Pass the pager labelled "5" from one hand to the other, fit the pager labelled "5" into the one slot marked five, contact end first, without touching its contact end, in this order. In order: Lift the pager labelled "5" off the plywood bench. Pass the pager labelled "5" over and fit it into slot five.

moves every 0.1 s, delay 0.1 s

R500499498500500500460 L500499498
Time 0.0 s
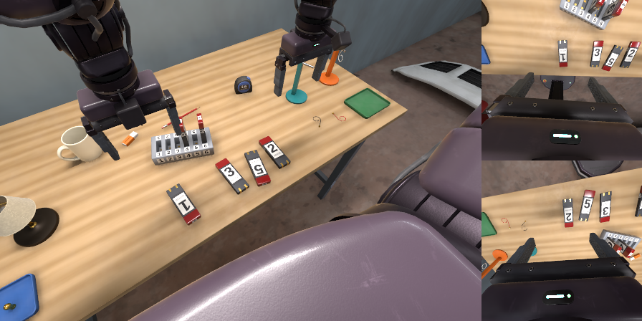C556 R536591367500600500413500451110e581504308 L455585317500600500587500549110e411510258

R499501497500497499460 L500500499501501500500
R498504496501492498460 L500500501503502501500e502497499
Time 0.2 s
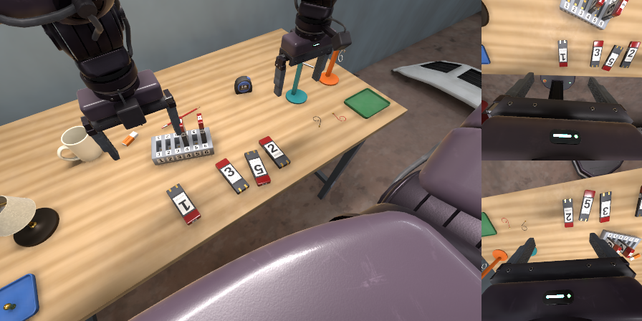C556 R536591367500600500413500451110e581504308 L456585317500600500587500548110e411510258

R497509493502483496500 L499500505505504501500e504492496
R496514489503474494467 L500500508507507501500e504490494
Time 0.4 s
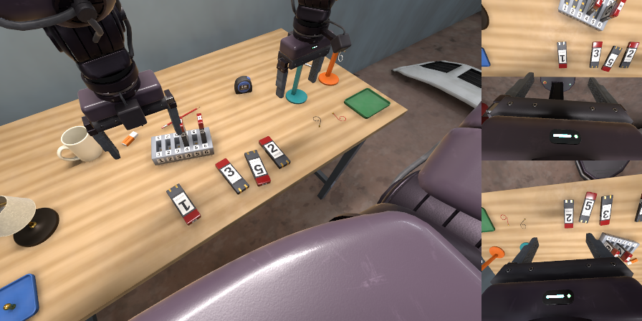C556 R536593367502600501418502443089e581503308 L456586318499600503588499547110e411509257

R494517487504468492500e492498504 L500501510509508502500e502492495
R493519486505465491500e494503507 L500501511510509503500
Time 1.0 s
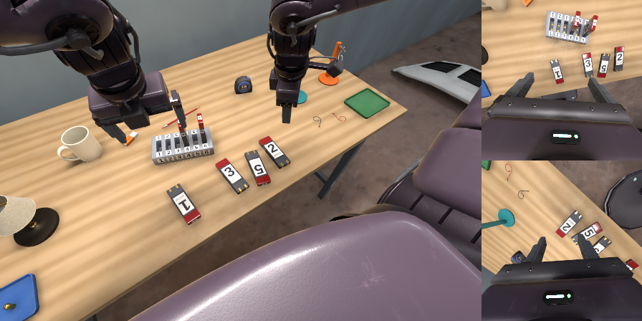C556 R532605360515598515476519405063e578505311 L456586326497597523596496529110e410506254

R492519487504464491500e496509510 L501500512511509503500
R491520487504464491500e494508510 L501500512511509503500
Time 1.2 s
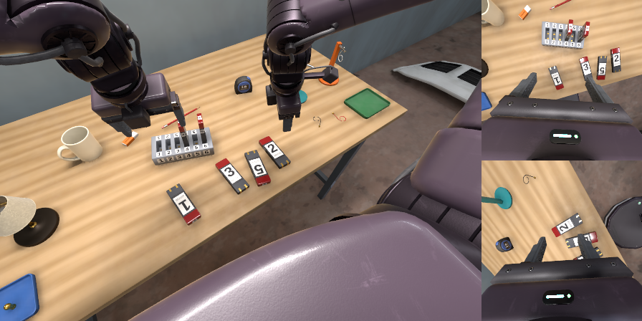C556 R530611357516596524513522403063e577506313 L457587330498595532598496520092e409506253

R491520487505464491500e497512511 L501501512510509502500
R490519487505464492500e497511510 L501501512510509502500
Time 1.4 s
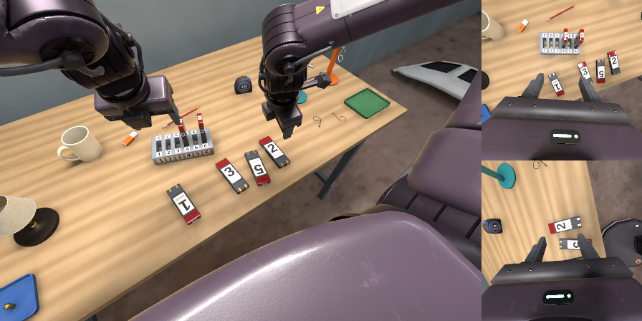C556 R528615355515594531540523412063e576507315 L457587333498592540599496512070e408506253

R490519487504464492500e494507508 L501500512511509502500
R490519487504464491500e499514510 L502499511511509502500
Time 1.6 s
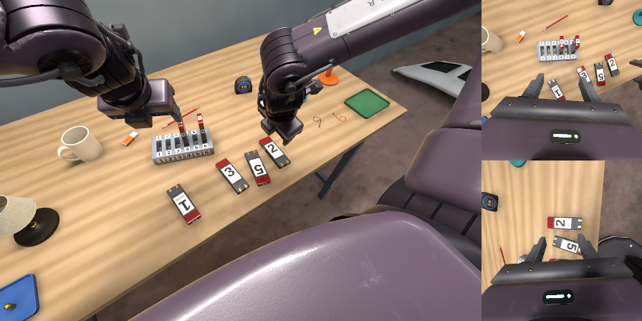C556 R526620352511592538565523427063e576510317 L457587336500588547600497505070e407507252

R490519486504464491500e501517510 L502500511510509502500
R490520486504464491500 L502500512510510503500
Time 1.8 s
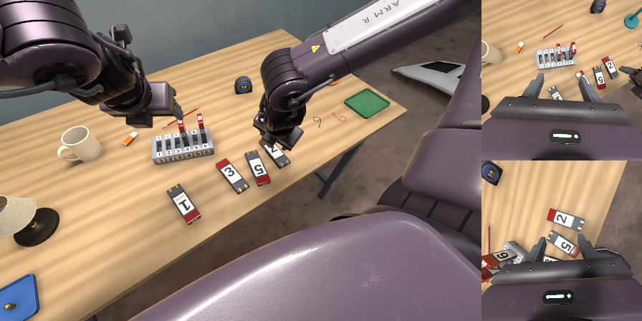C556 R524624349506590543584519449063e576512319 L458587339502584554600499498070e405508251

R489520486504463492500 L501499512511510503500
R489520486504463492500 L501499511511509502500
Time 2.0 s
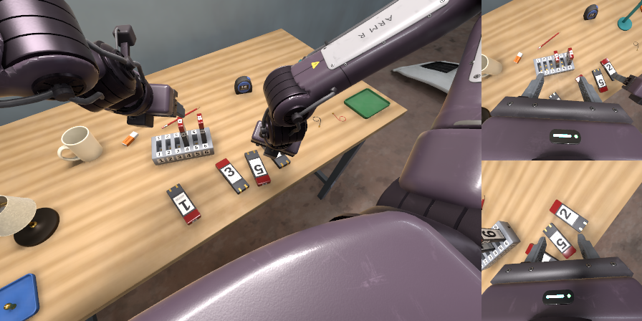C556 R521629347500588547596514474063e575515321 L458588342504580560599502490070e404509251

R490520486504466492500 L502500511510509502500
R490522488504470493500 L502499511510509502500
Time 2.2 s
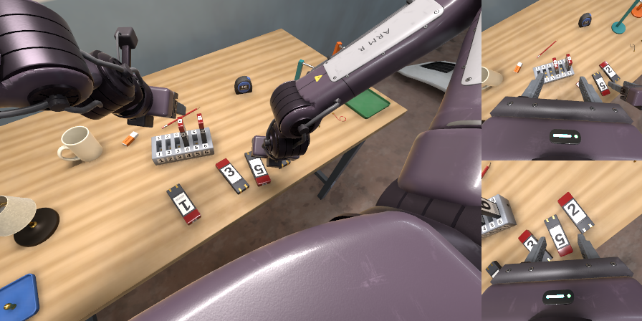C556 R519634344492587548600508502063e576517322 L459588345508575566599504483070e402510251

R492525494503477495500 L502499511511509502500
R494527500501487497500 L502500510510509502500
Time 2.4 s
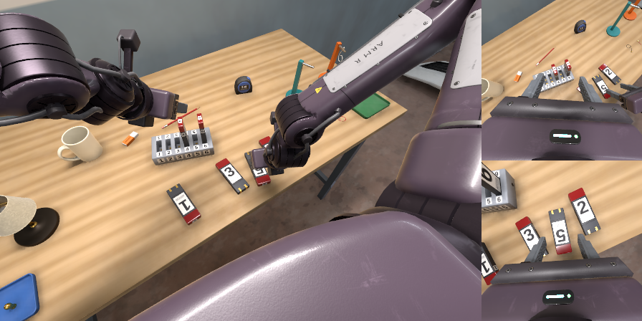C556 R517639342486587548597502523063e575520323 L459587348511570571597508477070e400512250

R496523502500494498500 L501500508508507502500
R498516502 L500499505505505501500e498503499
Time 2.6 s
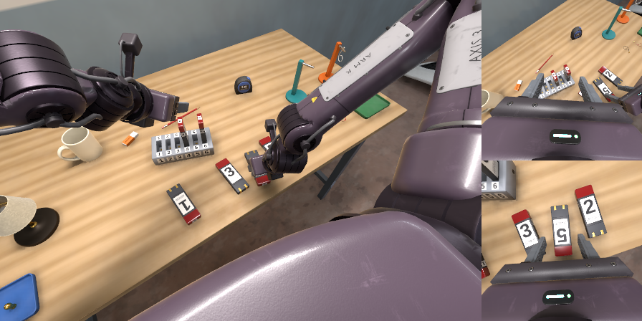C556 R516645342485587547595500530063e573523326 L460588350515565575595511471070e398514250

R499508501 L501498501503503500500
R500502499
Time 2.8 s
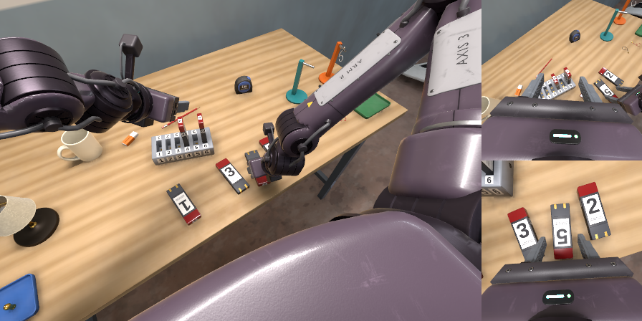C556 R516648343485587547595500531063e571525327 L460587351517563576594513469070e398514249

hold
hold
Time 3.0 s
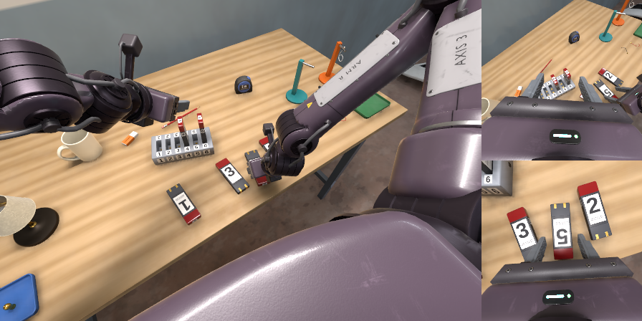C556 R516648343485587547595500531063e571526327 L460587351517562576594513468070e398514249

L499500499
hold
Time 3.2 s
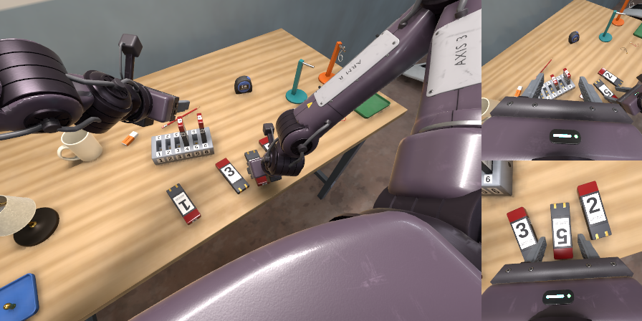C556 R516648343485587547595500531063e571526328 L460587351517562576594513468070e398515249

hold
R499498498 L499499497
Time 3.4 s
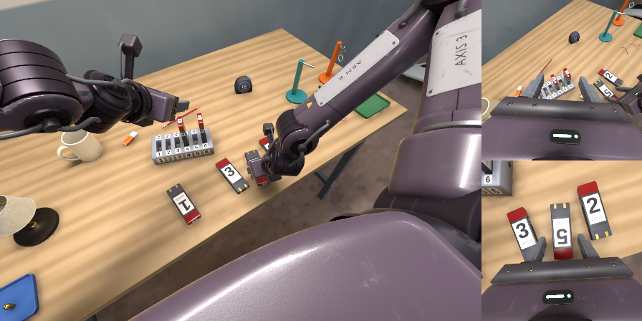C556 R516648343485587547595500531063e571526327 L460587351517562576594513468070e398515249

hold
R500499498
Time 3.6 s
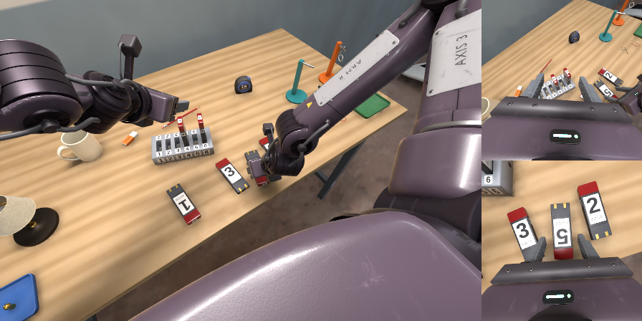C556 R515648343485587547595500531063e571526327 L460587351517562576594513469070e398515249

hold
hold
R500503500
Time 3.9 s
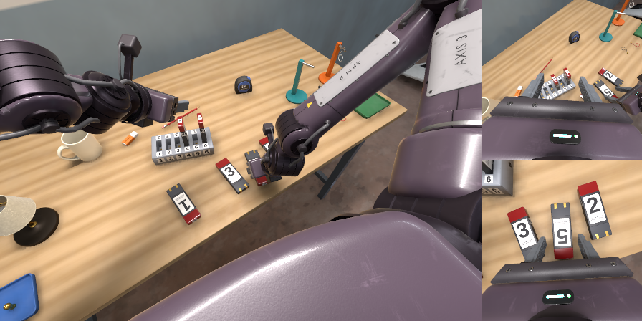C556 R516648343485587547595500531063e571526328 L460587351517562576594513469070e398515249

R500507501501500500500
R499511502
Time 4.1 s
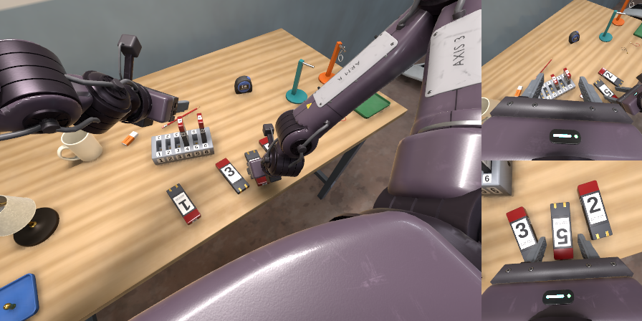C556 R516649343485587547595500531063e570526328 L460587351517562576594513469070e398515249

R498513503
R499511502
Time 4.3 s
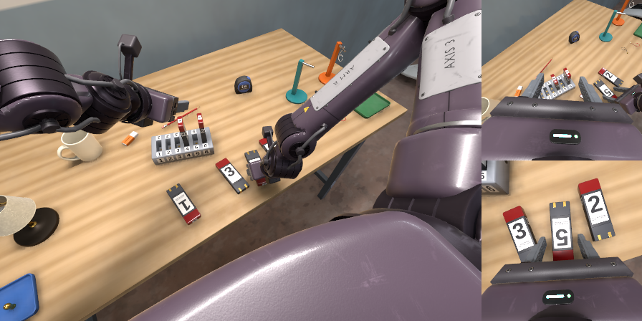C556 R515652344485587548595500531063e569528329 L460587351517562576594513469070e398515249

R499508501
hold
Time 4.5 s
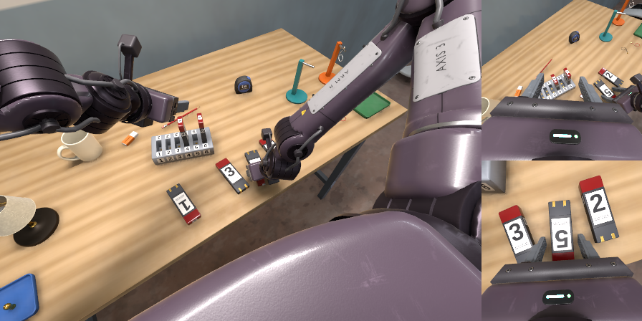C556 R515655344485587548595500531063e568530330 L460587351517562576594513469070e398515249

hold
R500499498
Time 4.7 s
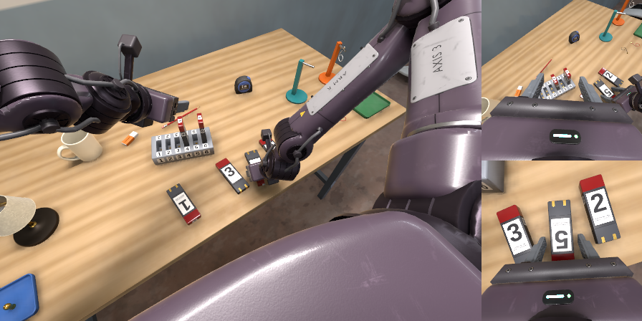C556 R515655345485586548595500531063e567531330 L460587351517562576594513469070e398515249

R500499498500500501460
R500499499500500500460
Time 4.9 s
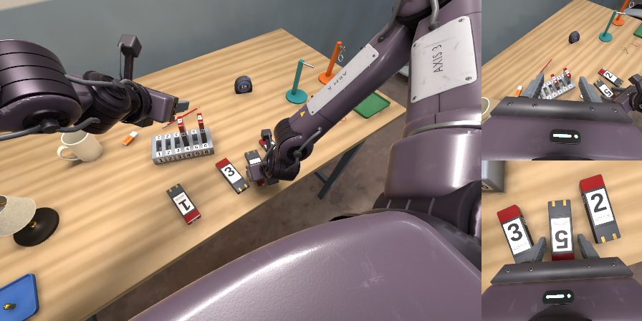C556 R515655345484586548595500531063e567531330 L460587351517562576594513469070e398515249

R500499499500500500460
hold
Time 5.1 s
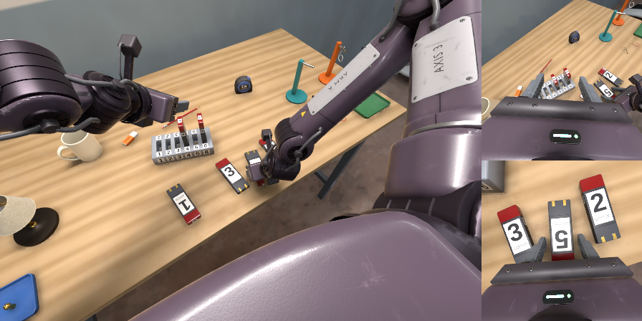C556 R515655345484586548595500531057e567531330 L460587351517562576594513468070e398515249

R500499499500500500460
R500499499500500500490
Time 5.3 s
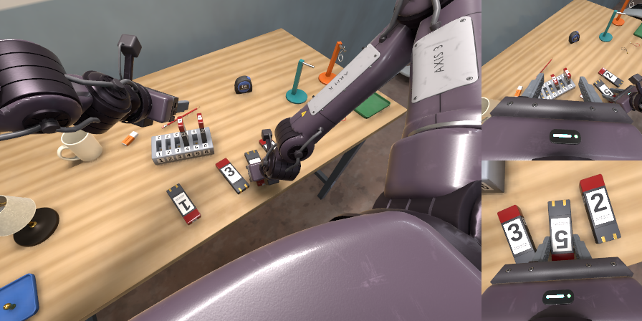C556 R515655345484586548595500531045e568531330 L460587351517562576594513469070e398515249

R500499499500500500490
R500499499500500500490
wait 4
R500490498 L502499500501501500500
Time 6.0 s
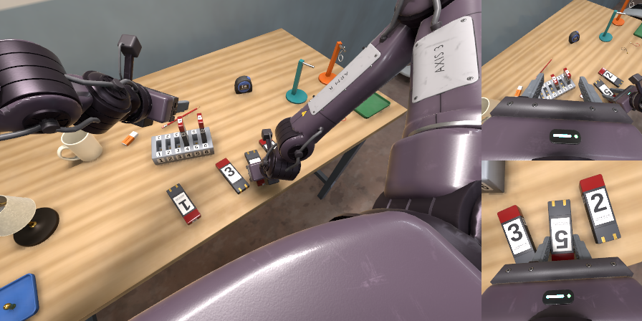C556 R515655345484587547595501531044e568531330 L460587351517562576594513469070e398515249

R500479499500501500500 L504499501503503500500
R499468502499503501500 L506500503505505499500
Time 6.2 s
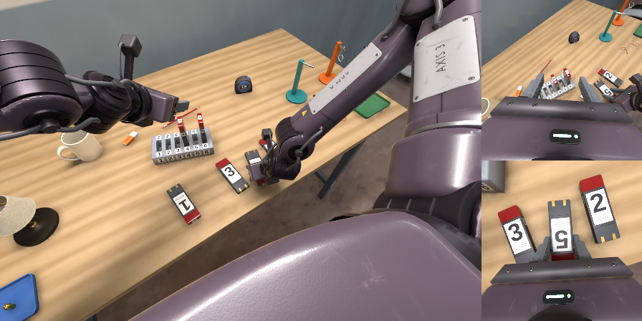C556 R515654345484587547595501531044e569530329 L461587351518562577594513468070e398515249

R497462506498505502500 L509500506506506499500
R495465512495509504500 L511499508507508499500
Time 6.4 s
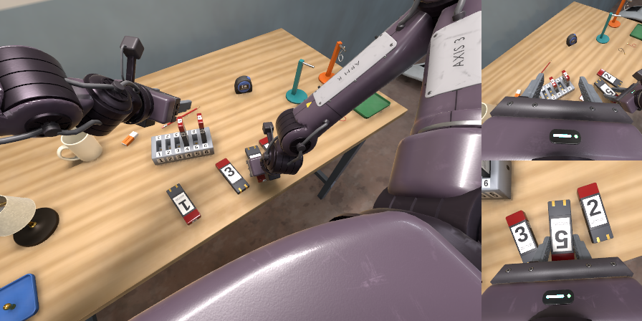C556 R515647345484587547596502529044e572525327 L462587352521559578593513465070e397516249

R494472517493513506500 L513500508508509499500
R493475520492514507500 L513500509508509498500e499510506
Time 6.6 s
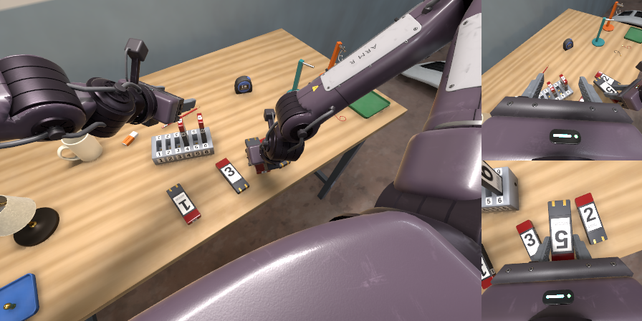C556 R514639348484588545597506523044e576521324 L465587354526555579591515460070e396519251

R493476520491515508500 L513500509508509498500
R493475519492515508500 L513500508509509499500
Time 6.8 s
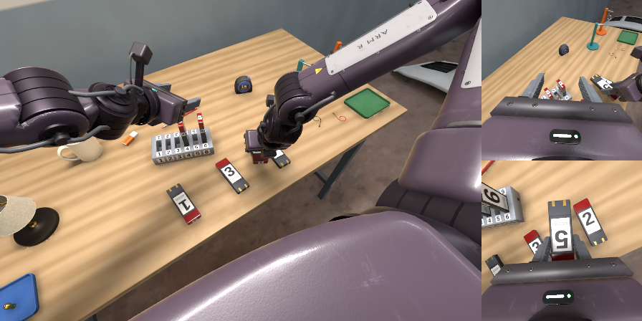C556 R513634353484590541599512512044e579520321 L468588357532550581588516455070e396521252

R492475519492514507500 L513500508509510499500
R492475519492514507500 L513499508508510498500
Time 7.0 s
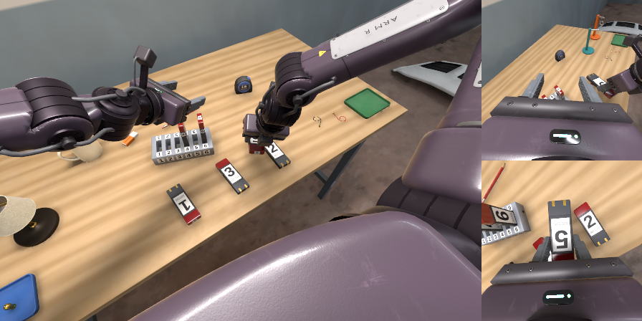C556 R511629357483591537598519499044e581519319 L471588359538544581585519450070e396524253

R492475519492515508500 L513500507508509498500
R492475519492515508500 L513500507508509499500
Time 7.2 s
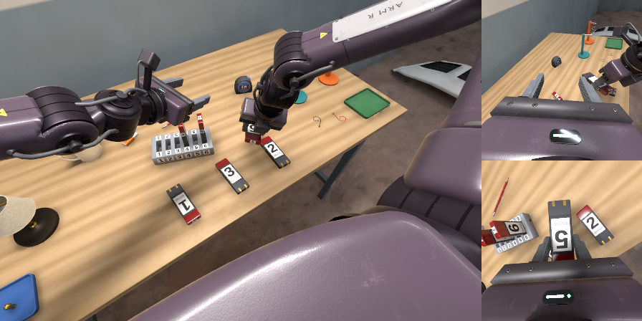C556 R509624362481593533596524487044e582518319 L474588361545539580581521445070e396527255

R492475519492514508500 L513500508508509499500e506513511
R492475519492514508500 L513500508508509498500e507514512
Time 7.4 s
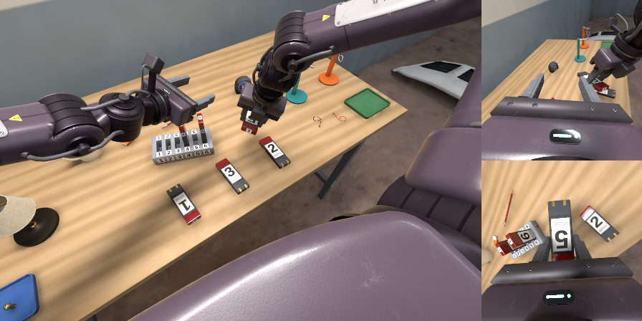C556 R508618366479593529592529474044e583517318 L477588363551534579577523441070e396530257

R492475519491515508500 L513500507508509498500e507516512
R492475519491515507500 L513500507509509498500
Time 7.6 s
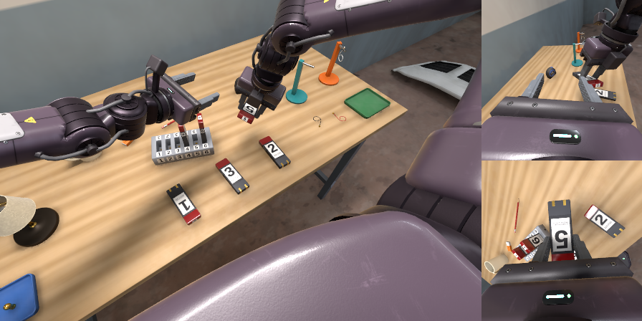C556 R506613371476594526587532462044e582517318 L480589365557528577573526437070e398533259

R492475519492514507500 L513500506508509499500
R491474519492514508500 L511500506507508499500
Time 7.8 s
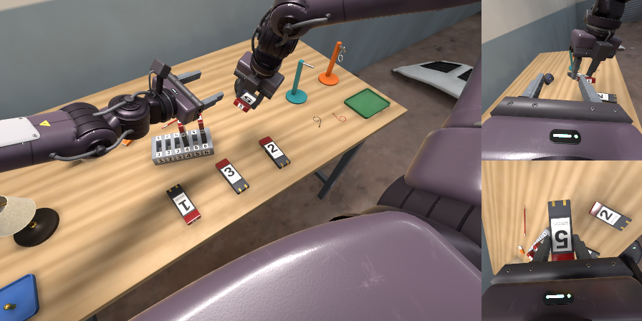C556 R505608375474594522580534450044e581517318 L483589367562523575569530434070e399536261

R493476518492514507500 L510499505507507499500
R495481514494511505500 L507499502505505499500
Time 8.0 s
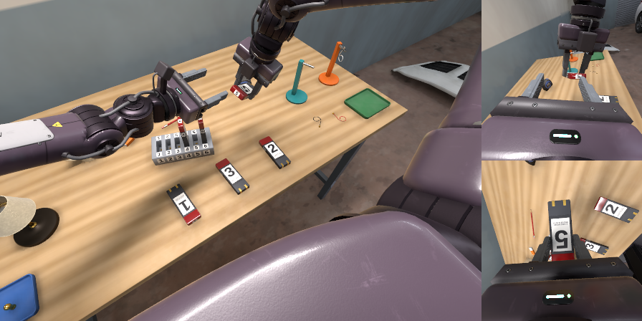C556 R503602380470594519572535440044e579516319 L486589369567518572565533431070e401540263

R495486509497507504500 L504499500503503499500
R497492503499504502500
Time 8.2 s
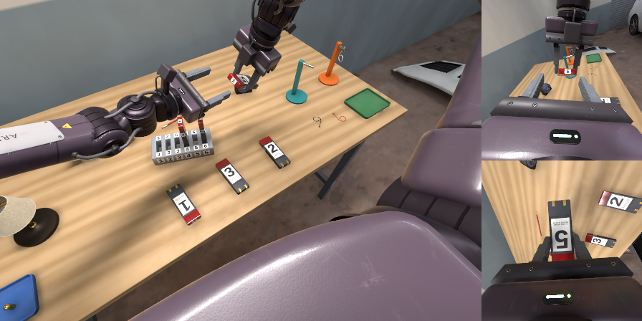C556 R502599383468593517566535433044e578516319 L487589370570516570562535430070e402542265

hold
R500499499500500500500
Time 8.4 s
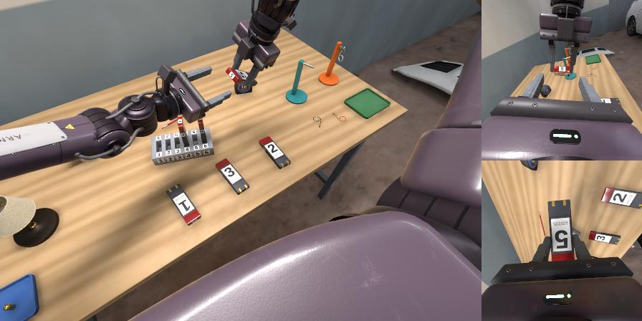C556 R501597385466593516561535429044e577515319 L488589370571514569561536430070e403543265

R500499499 L500499499
hold
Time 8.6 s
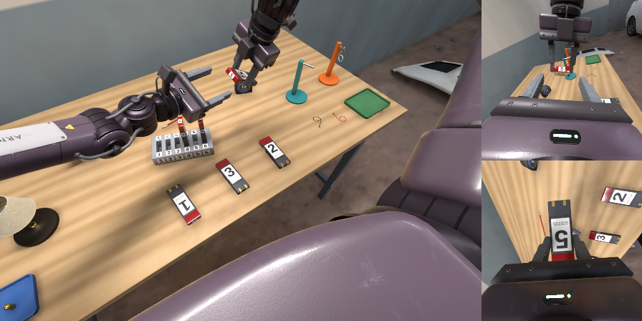C556 R501597385466593516561535429044e577516320 L488589370571514569561536430070e403543265

L501499500
L507501506499501499500
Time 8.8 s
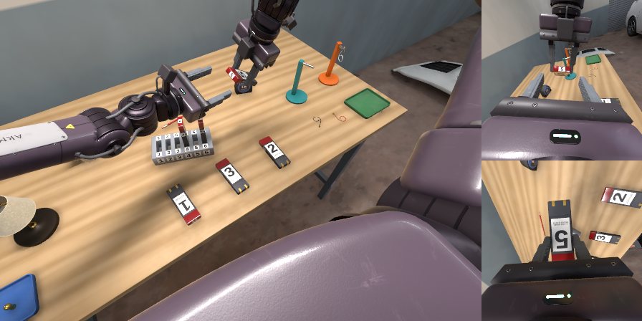C556 R501597385466593516561535429044e577516320 L488589370571514569561536430070e403543265

L515502513e518510514
L519503518e524509516
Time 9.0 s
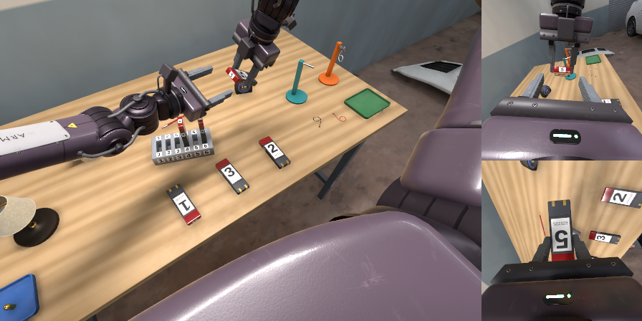C556 R501597385467593516561535429044e577516320 L489590372571514568561535429070e404544266

L520503518
L516503514
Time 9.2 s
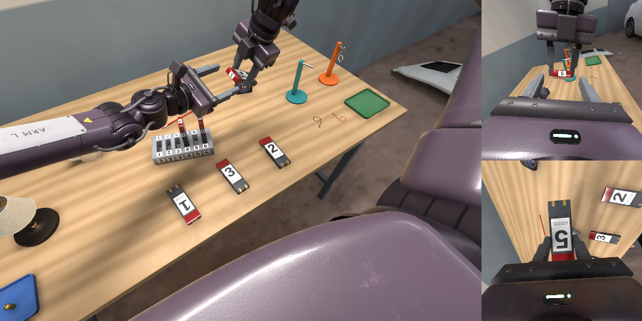C556 R501597385467593516561535429044e577516320 L493590375572514568561534429070e409546270

L510501509
L504500503
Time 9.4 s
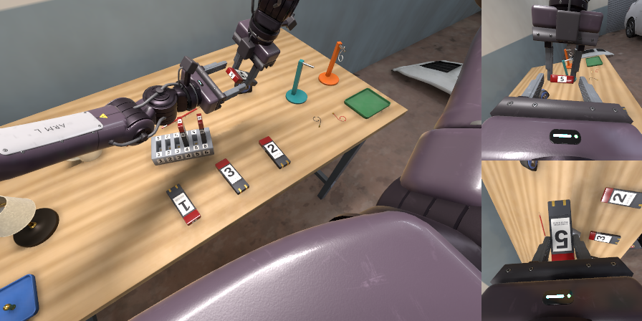C556 R501597385466593516561535429044e577516319 L497591379572514568561534429070e413548272

hold
L500498498
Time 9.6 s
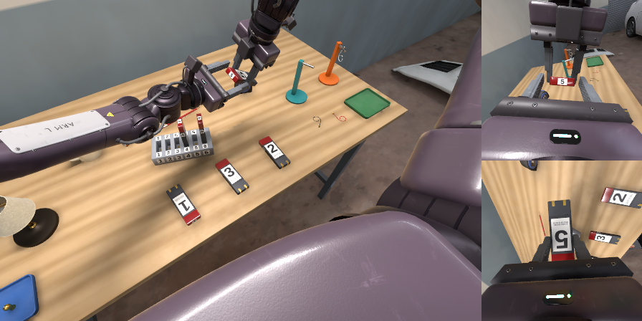C556 R501597385466593516561535429044e577515319 L499592381572514568561534429070e415549273

L500498498500500499460
L500499498500500499460
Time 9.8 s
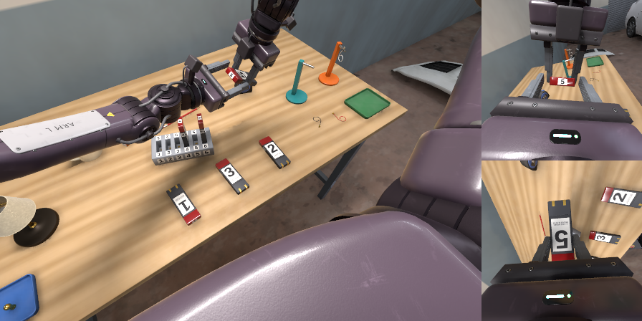C556 R501597385467593516561535429044e577515320 L499592381572514568561534429070e415549273

L500499498500500500460
hold
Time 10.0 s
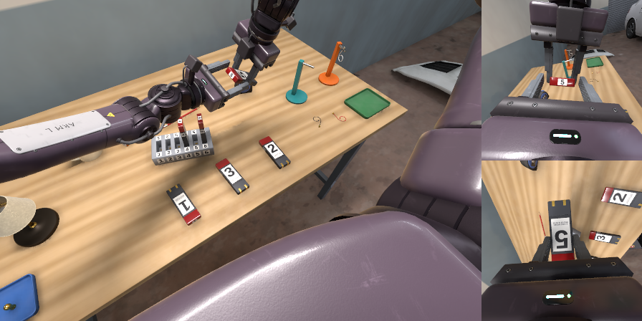C556 R501597385466593516561535429044e577515320 L499592381572514568561534429070e415549273

L500499498500500500460
L499499498500500500460
